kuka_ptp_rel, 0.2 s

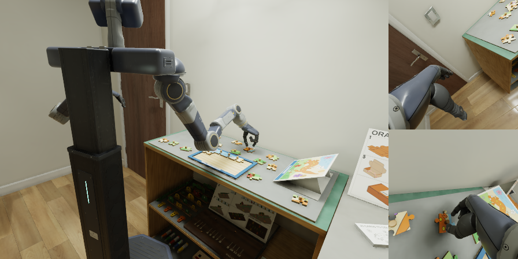R joints 38 39 -29 69 -14 -82 56, 559 -476 51, 2 -3 -100, 38 -93 4, 12, tips 15 28 124, 15 66 126, 6 43 74, -10 41 66, -22 39 59. L joints -88 -54 123 103 77 -91 -29, 401 409 193, 3 -2 -100, -91 42 -4, 96, tips 15 12 123, 21 -106 124, 4 -106 125, -13 -107 122, -28 -104 102. Torso joints 635. Base. Camera -618 -635 518, 86 39 -32, 42 -91 4

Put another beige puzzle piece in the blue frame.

R: PTP_REL {A1 -0.21, A2 -0.71, A3 -0.06, A4 -1.17, A5 -0.47, A6 1.58, A7 0.79}
R: GRIP(5.5)
R: SET_thumb({thumb_x 0.0, thumb_y 5.0, thumb_z 0.0})
R: SET_index({index_x 0.6, index_y -6.9, index_z 0.1})
